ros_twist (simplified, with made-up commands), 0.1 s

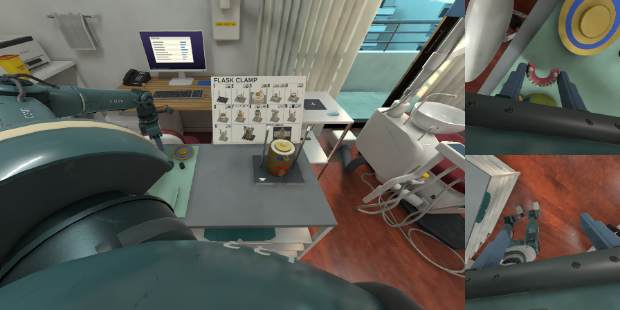R 373 -303 476, 0 0 -100, 0 -100 0, 110. L 285 658 57, 0 1 -100, -34 -94 -1, 50. Base. Head 42 45. Camera 90 55 538, 52 47 -71, 67 -74 0

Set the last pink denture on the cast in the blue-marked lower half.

right_twist: {linear: {x: 0.000, y: 0.000, z: 0.000}, angular: {x: 0.00, y: 0.00, z: 0.00}}
right_gripper: {position: 0.110}
left_twist: {linear: {x: 0.067, y: -0.109, z: 0.227}, angular: {x: -0.01, y: 0.03, z: 0.29}}
left_gripper: {position: 0.048}
cmd_vel: {linear: {x: 0.000, y: 0.000}, angular: {z: 0.00}}
head: {pan: 0.00, tilt: 0.00}
